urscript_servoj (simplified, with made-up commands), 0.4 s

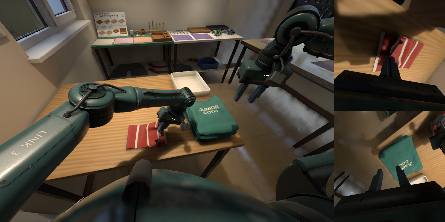R joints 130 75 -115 121 -79 93 -116, 375 -331 1051, 9 -1 -100, 35 94 3, 36. L joints 84 -17 -112 55 89 -97 76, 444 -44 842, 1 48 -88, -4 88 48, 2. Torso joints 388. Base. Head -10 46. Camera 109 -14 1316, 68 -12 -72, -17 -99 0
right: servoj([2.2614, 1.3098, -2.0052, 2.1052, -1.3702, 1.6299, -2.0162])
right: rq_move(171)
left: servoj([1.4694, -0.3045, -1.9632, 0.9619, 1.5470, -1.6986, 1.3205])
left: rq_move(250)
set_torso([0.388])
set_base([0.000, 0.000, 0.0000])
set_head([-0.1734, 0.8045])

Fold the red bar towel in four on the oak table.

left: servoj([1.4189, -0.3862, -1.9883, 0.8194, 1.5320, -1.7151, 1.3641])
left: rq_move(251)
